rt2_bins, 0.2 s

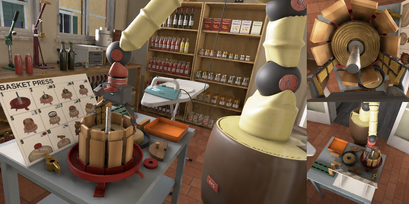R 516 -193 132, 0 0 -100, 63 -78 0, 130. Base. Camera 644 467 460, -36 -89 -29, -93 34 11

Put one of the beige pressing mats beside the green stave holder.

0 127 128 128 128 128 128 80 128 128 128
